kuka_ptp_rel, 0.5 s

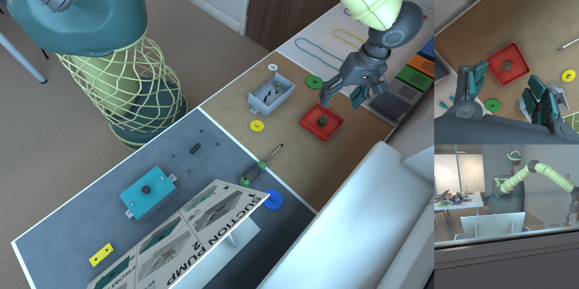R joints 124 3 -11 65 9 -59 70, 947 -339 133, 1 0 -100, -99 -13 -1, 80. Torso joints 531. Camera 674 -821 645, -10 45 -89, 98 19 -1

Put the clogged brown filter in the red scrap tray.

PTP_REL {A1 2.12, A2 -0.21, A3 -0.35, A4 -0.88, A5 -0.14, A6 -3.01, A7 0.16}
